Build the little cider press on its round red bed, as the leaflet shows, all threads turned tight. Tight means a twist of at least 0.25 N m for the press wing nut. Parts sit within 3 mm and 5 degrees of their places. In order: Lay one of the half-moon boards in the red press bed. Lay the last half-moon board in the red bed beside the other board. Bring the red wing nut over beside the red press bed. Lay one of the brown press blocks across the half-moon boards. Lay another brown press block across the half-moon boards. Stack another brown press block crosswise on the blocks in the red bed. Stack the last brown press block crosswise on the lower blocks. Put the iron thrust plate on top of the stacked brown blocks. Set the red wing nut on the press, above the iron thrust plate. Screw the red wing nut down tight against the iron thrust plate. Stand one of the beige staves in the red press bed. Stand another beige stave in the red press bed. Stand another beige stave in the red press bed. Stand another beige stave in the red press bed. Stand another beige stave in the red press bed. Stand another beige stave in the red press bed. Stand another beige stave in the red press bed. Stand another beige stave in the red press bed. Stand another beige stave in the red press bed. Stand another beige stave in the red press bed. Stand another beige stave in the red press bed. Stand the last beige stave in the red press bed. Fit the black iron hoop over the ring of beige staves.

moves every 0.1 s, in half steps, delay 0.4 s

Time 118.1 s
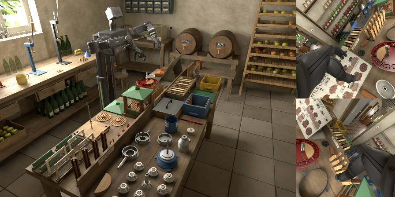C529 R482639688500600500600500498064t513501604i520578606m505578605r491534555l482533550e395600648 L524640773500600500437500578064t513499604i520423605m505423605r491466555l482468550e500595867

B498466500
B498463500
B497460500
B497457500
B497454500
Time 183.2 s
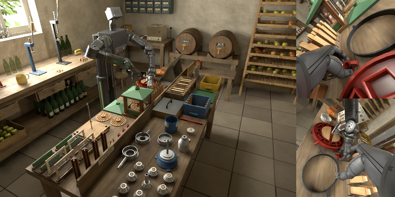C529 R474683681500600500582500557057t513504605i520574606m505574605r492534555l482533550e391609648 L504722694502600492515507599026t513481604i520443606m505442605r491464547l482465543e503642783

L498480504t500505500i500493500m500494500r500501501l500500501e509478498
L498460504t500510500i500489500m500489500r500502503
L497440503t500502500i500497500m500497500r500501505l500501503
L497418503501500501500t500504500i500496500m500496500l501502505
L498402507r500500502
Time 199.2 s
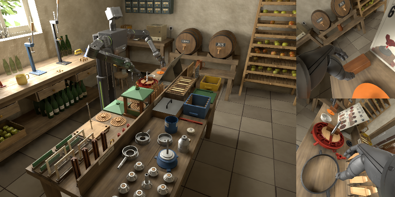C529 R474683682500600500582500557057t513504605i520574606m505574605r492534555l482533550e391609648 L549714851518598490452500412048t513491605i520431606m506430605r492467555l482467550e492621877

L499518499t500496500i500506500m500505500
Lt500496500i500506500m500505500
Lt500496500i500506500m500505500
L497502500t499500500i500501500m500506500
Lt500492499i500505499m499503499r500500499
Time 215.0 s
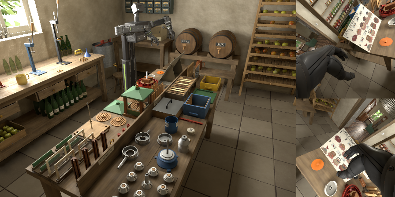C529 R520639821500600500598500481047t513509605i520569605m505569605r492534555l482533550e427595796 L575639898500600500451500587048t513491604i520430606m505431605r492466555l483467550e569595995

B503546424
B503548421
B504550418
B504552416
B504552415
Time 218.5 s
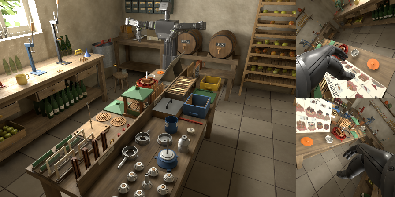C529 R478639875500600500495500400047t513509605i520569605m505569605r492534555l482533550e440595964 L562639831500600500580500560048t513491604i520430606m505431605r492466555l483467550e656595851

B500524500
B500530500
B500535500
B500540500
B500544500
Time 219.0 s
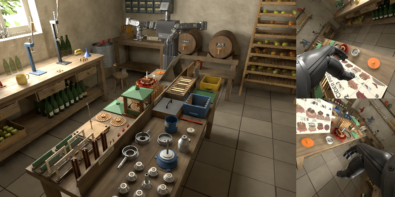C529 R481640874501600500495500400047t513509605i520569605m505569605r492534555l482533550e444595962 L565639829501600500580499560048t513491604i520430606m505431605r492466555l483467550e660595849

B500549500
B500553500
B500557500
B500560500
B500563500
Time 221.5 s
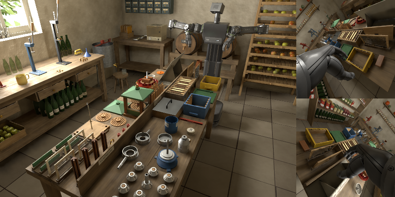C529 R617639802500600500495500400047t513509605i520569605m505569605r492534555l482533550e578595891 L701639758500600500580500560048t513491604i520430606m505431605r492466555l483467550e795595778

B500516500
B500510500
hold
hold
hold
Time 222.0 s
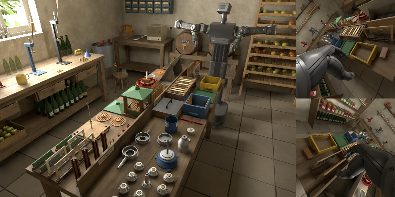C529 R631639794500600500495500400047t513509605i520569605m505569605r492534555l482533550e593595883 L716639750500600500580500560048t513491604i520430606m505431605r492466555l483467550e809595770

hold
hold
hold
R517498492500502500500t500501500
R533500483500504497500t500507499i500497500m500497499
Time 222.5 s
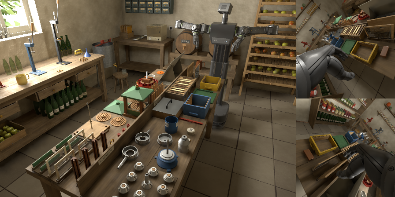C529 R633639794500600500495500400047t513509605i520569605m505569605r492534555l482533550e595595882 L717639749500600500580500560048t513491604i520430606m505431605r492466555l483467550e811595769

R562500467499506496500t500501500i500499500m500499500
R588500451500510494500
R611500438499512493500e526456367
R624502431499514493500e538456353
R621512434497514491500e545468357
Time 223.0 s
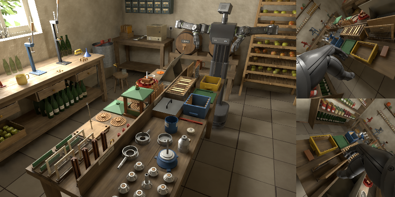C529 R635639793501600500494500400045t513511604i520569605m505569605r492534555l482533550e595594880 L717639749500600500580500560048t513491604i520430606m505431605r492466555l483467550e811595769

R607530442497516491500e546488370
R578564460496516490500e538516397
R548596475496516490500
R523624490496514490500
R509640497497514491500
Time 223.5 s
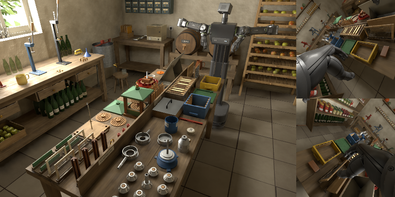C529 R654640781505600500487501401044t513511605i520568605m505568605r492534555l482533550e600586856 L717639749500600500580500560048t513491604i520430606m505431605r492466555l483467550e811595769

R501648504497514491500e501600469
R500652506496516493500e501602475
R500654506496516493500e508608479
R500654506496516493500e510612485
R498654507496514493500e514614492
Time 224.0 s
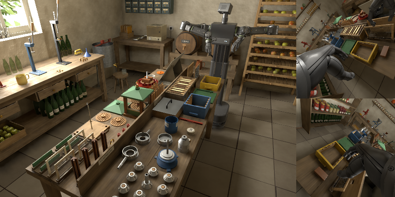C529 R665658775511599498477501403045t513511605i520568605m505568605r492534555l482533550e605595841 L717639749500600500580500560048t513491604i520430606m505431605r492466555l483467550e811595769

R497652506496514493500e519612496
R497642506496514493500e521602499
R498628507496512493500e523588501
R497598506
R498568504
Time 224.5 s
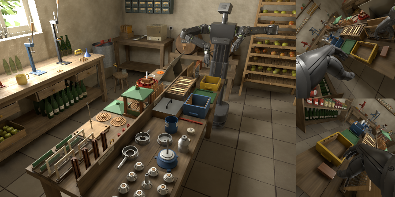C529 R665687775515599495467500406045t513511605i520568605m505568605r492534555l482533550e606615836 L717639749500600500580500560048t513491604i520430606m505431605r492466555l483467550e812595769

R498538504
hold
hold
hold
hold
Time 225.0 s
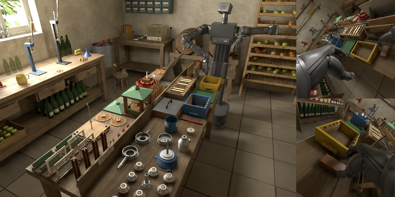C529 R665710775519598492460500408045t513511605i520568605m505568605r492534555l482533550e610631836 L717639749500600500580500560048t513491604i520430606m505431605r492466555l483467550e811595769

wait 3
R499498501
hold
hold
R499504501
R499508501500502500500
R500518503
R501524501t500502500i500497500m500497500
R500530500t500505500i500495500m500495500
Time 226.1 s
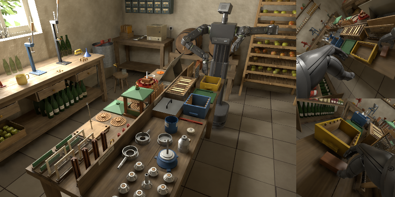C529 R664713775519598492460500408045t513511605i520568605m505568605r492534555l482533550e610633837 L717639749500600500580500560048t513491604i520430606m505431605r492466555l483467550e811595769

R500530500m500495500
R500526503t500504500i500495500m500495500
R500520503t500504500i500496500m500495500
Rt500504500i500496500m500495500
Ri500499500m500499500
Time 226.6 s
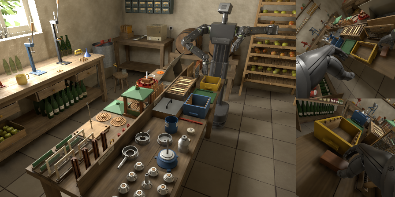C529 R664716775519598492459500409041t513512605i520566605m505566605r492534555l482533550e611635837 L717639749500600500580500560048t513491604i520430606m505431605r492466555l483467550e811595769

Rt501512497i500495499m500496498r500500499l501500499
R499500501500502500500t501520495i499491498m500492497r500500497l501500498
R499500501t501522494i499490498m500490497
Rt501522494i499488498m499488497l501500498
Rt502522494r500500498l500500498
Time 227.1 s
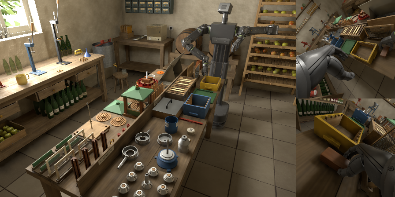C529 R664720775519598492459500409033t513516605i520562605m505561606r492534555l482533550e612638837 L717639749500600500580500560048t513491604i520430606m505431605r492466555l483467550e811595769

Rr500500498
Rr499500498l500500498
hold
Rr500500498l500501498
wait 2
R500494503m500489496r500501498l500501499e500492494
R500484503e497486494
R501470501e493480495
R501456501e489472497
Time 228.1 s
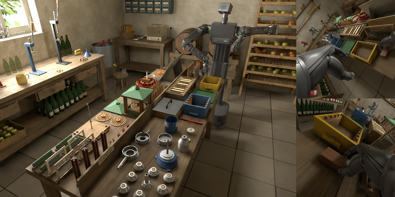C529 R664720775519598492459500409030t513517604i520560605m505560605r492534549l482534544e612638837 L717639749500600500580500560048t513491604i520430606m505431605r492466555l483467550e811595769

R501444501r499501499l500501499e486466499
R500436503e486462499
R500434503e484460501
R500434503e484460501
R500432503e487460501
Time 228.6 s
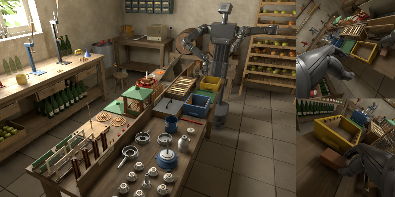C529 R664716775519598492458500409030t513517604i520560606m505560605r492535547l482535543e611635836 L717639749500600500580500560048t513491604i520430606m505431605r492466555l483467550e811595769

R501432501e487460501
R500434503e489460502
R498434504e487456504
R490426507500496500500
R481418512500492500500
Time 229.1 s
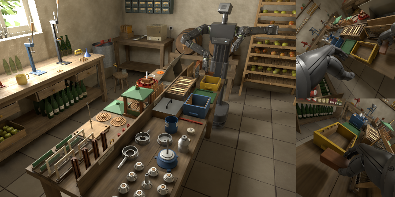C529 R664703775519598492458500409030t513517604i520560606m505560605r491536547l481536543e608628837 L717639749500600500580500560048t513491604i520430606m505431605r492466555l483467550e811595769

R462408521500488500500
R448398529500482500500
R435390536500478500500e454412595 Le499502499
R429384538500476500500e459410609
R426380541500476500500e469414616
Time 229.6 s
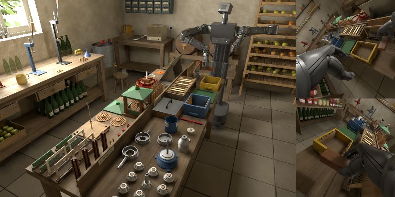C529 R663689776519598492461500408030t513517604i520560606m505560605r491536547l481536543e605619839 L717639749500600500580500560048t513491604i520430606m505431605r492466555l483467550e811595769

R426378541500474500500t503523494i498489497r500501500
R425380540500474500500
R428380540499474499500
R429382538499476499500
R432390536499476499500
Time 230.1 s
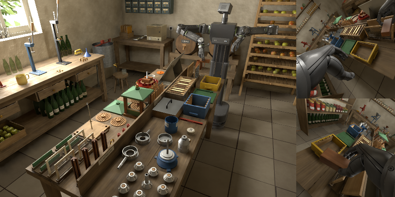C529 R650668782519598495474500403030t513517604i520560606m505560605r491536547l481536543e597603856 L717639749500600500580500560048t513491604i520430606m505431605r492466555l483467550e812595769

R444408530499480499500
R458430523500484500500
R475456515
hold
hold
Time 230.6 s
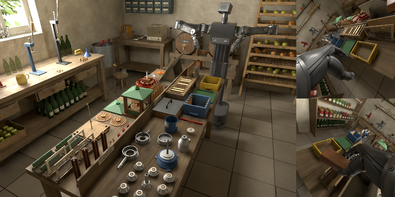C529 R636646790520598498490500401030t513517605i519560605m505560605r491536547l481536543e595595879 L717639749500600500580500560048t513491604i520430606m505431605r492466555l483467550e811595769

hold
hold
hold
hold
hold
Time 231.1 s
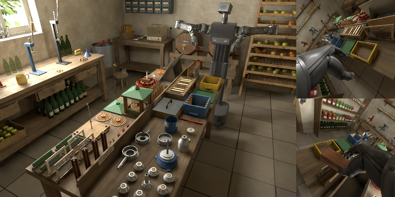C529 R632639792520598499495500400030t513517605i519560605m505560605r491536547l481536543e595595886 L717639749500600500580500560048t513491604i520430606m505431605r492466555l483467550e811595769

R503500503
hold
hold
Rt501523493i500489497m500490497
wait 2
B500499500
B500495500
B500489500
B500483500
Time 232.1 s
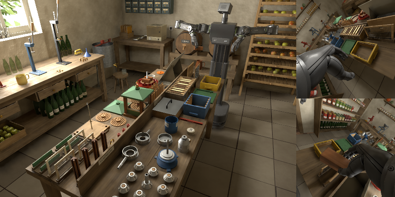C529 R632639792520598499495500400030t513517604i520560605m506560605r491536547l481536543e595595886 L717639749500600500580500560048t513491604i520430606m505431605r492466555l483467550e811595769

B500477500
B500471501
B500466501
B500461501
B499457500
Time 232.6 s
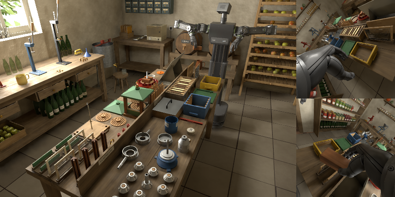C529 R628639794520598499495500400030t513517604i520560605m506560605r491536547l481536543e592595887 L713639751500600500580500560048t513491604i520430606m505431605r492466555l483467550e808595771

B499452501
B500448501
B500444501
B500441501
B499437501
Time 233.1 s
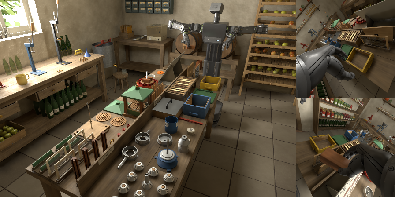C529 R610639803520598499495500400030t513517604i520560605m506560605r491536547l481536543e575595896 L696639761500600500580500560048t513491604i520430606m505431605r492466555l483467550e792595780

B500435501
B500433501
B500432501
B499431501
B499430501
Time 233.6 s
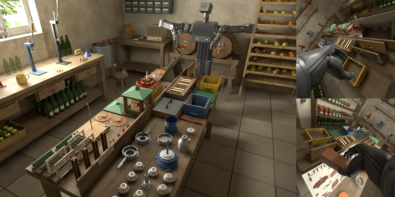C529 R582639817520598499496500400030t513517604i520560605m506560605r491536547l481536543e548595909 L668639775500600500579500561048t513491604i520430606m505431605r492466555l483467550e765595795

B499430501
B500430501
Rt503523494 B500431501
B500433501
B500435501
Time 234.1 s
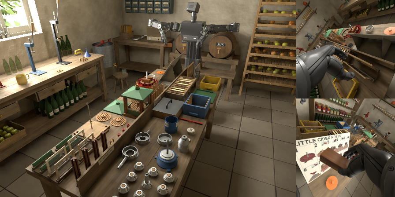C529 R550639834520598499496500400030t513517604i520560605m506560605r491536547l481536543e516595926 L636639792500600500579500561048t513491604i520430606m505431605r492466555l483467550e733595812

B500437501
B499440501
B499444501
B500448501
B500451501
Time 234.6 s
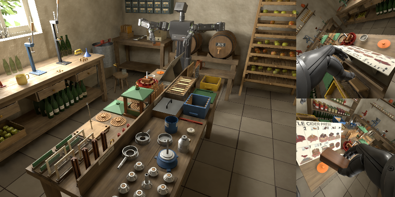C529 R518639850520598499497500400030t513517604i520560605m506560605r491536547l481536543e484595942 L604639809500600500579499561048t513491604i520430606m505431605r492466555l483467550e701595829

B500455501
B500460500
B500466500
B499471500
R507498499500500500500 B499477501
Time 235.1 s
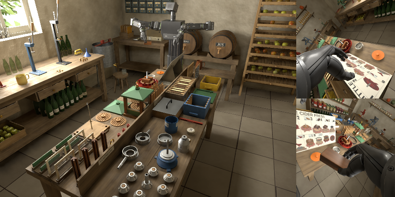C529 R493639863520598499497500400030t513517604i520560605m506560605r491536547l481536543e458595955 L579639822500600500579500562048t513491604i520430606m505431605r492466555l483467550e676595842

B500482501
R506498500 B500488500
B500494500
B500498502
B500496507
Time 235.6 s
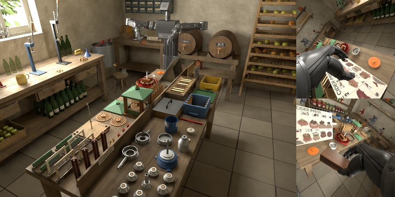C529 R479639870520598499497500400030t513517604i520560605m506560605r491536547l481536543e442595963 L565639830500600500579500562048t513491604i520430606m505431605r492466555l483467550e660595851

B500492513
B500488521
B501484527
B501479534
B501475540
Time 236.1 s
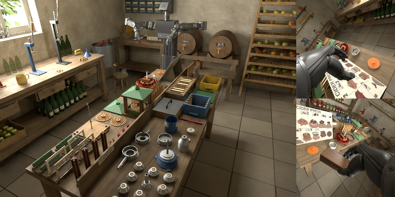C529 R478639870520598500498500400030t513517604i520560605m506560605r491536547l481536543e439595963 L565639830500600500578500563048t513491604i520430606m505431605r492466555l483467550e658595853

B501472547
R500498503 B501469552
B502466558
B502463563
B503461568
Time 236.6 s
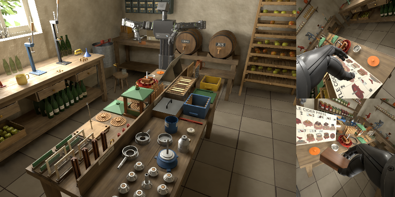C529 R478639864520598502510500401030t513517604i520560605m506560605r491536547l481536543e429595953 L569639835500600500570500572048t513491604i520430606m505431605r492466555l483467550e659595867

B503458571
B503455575
B503453579
B504452582
B504451583
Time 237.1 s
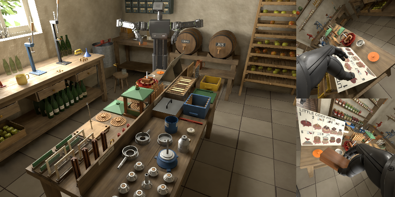C529 R482639852519598507533500406030t513517604i520560605m506560605r491536547l481536543e415595928 L577639844500600500552500586048t513491604i520430606m505431605r492466555l483467550e658595895

B504450585
B504450586
B504449587
B504449586
B504449586
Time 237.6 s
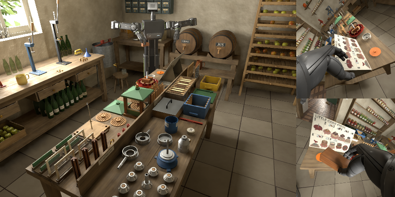C529 R490639838516598512559500419030t513517604i520560605m506560605r491536547l481536543e404595892 L583639859500600500524500597048t513491604i520430606m505431605r492466555l483467550e646595930

B504450584
B504452583
B503453580
B503454578
B503456574
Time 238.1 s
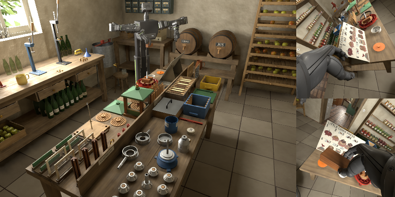C529 R504639827512598517582500442030t513517604i520560605m506560605r491536547l481536543e404595851 L585639876500600500492500600048t513491604i520430606m505431605r492466555l483467550e622595963

B503459570
B502461566
B502464561
B502467556
B502470550
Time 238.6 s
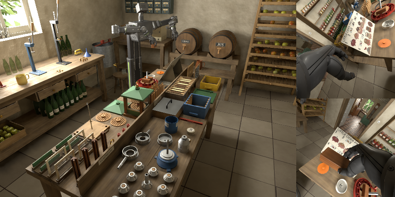C529 R518639821507598519595500468030t513517604i520560605m506560605r491536547l481536543e417595815 L582639891500600500464500593048t513491604i520430606m505431605r492466555l483467550e592595986

B501474545
B501478538
B500481532
B500485525
B500489519
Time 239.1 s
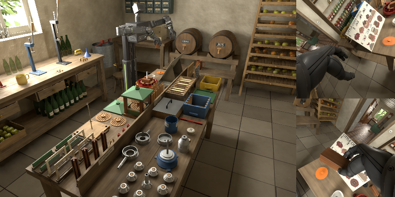C529 R529639819502598520599500488030t513517604i520560605m506560605r491536547l481536543e432595791 L578639901500600500445500584048t513491604i520430606m505431605r492466555l483467550e566595996

B500493511
hold
hold
hold
hold
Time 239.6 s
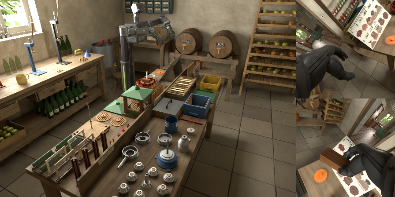C529 R535639819500598520600500498030t513517604i520560605m506560605r491536547l481536543e442595781 L575639906500600500437500578048t513491604i520430606m505431605r492466555l483467550e553595999

hold
hold
hold
B500496500
B501490500
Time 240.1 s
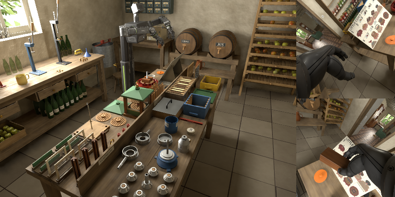C529 R535639819500598520600500498030t513517604i520560605m506560605r491536547l481536543e442595780 L575639906500600500437500578048t513491604i520430606m505431605r492466555l483467550e552595999

B502483500
B502476499
B502469499
B503463499
B503457499
